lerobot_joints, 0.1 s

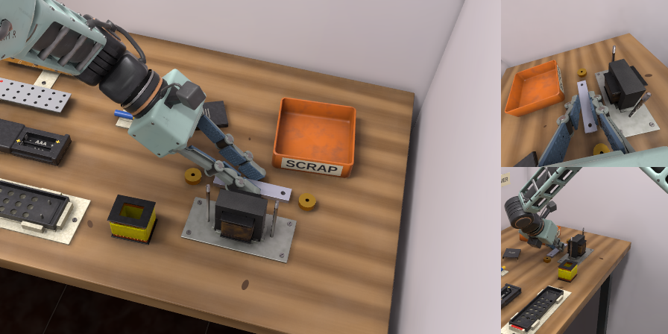R joints -7 49 5 90 -63 63 -47, 607 -107 24, 13 -75 -65, -98 -18 0, 21. Torso joints 266. Camera 117 -292 727, 57 21 -79, 41 -91 6
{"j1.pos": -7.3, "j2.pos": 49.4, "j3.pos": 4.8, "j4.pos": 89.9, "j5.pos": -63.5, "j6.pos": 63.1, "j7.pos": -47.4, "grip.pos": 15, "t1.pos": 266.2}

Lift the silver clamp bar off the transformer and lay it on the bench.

{"j1.pos": -7.3, "j2.pos": 49.4, "j3.pos": 4.8, "j4.pos": 89.9, "j5.pos": -63.5, "j6.pos": 63.1, "j7.pos": -47.4, "grip.pos": 26, "t1.pos": 266.1}
